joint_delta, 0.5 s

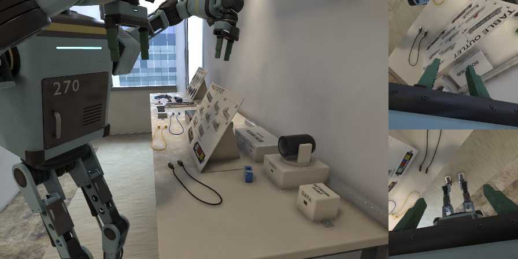R joints 114 18 -65 105 -73 114 -87, 362 -50 405, 0 0 -100, 0 -100 0, 110. L joints -22 131 36 80 135 -93 -5, 464 400 392, -11 -18 -98, 33 92 -21, 50. Torso joints 489. Base. Camera 786 -583 417, -40 86 -31, 91 41 -1

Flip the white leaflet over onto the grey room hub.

R500500500501501500501500 L256576588225580373094501 B500500500
